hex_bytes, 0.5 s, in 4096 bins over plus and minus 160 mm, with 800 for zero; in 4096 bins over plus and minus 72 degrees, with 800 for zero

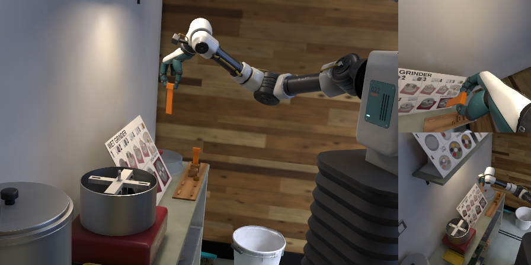R -81 260 1545, -1 100 1, -77 -1 63, 27, tips 15 24 124, 24 66 126, 6 67 125, -10 43 57, -22 42 52. Base. Camera 692, 2 27 96, 100 -8 0

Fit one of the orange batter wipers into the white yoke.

804803802800800800E0E7ED80280880080080080080080080080080080080080079482C9C7
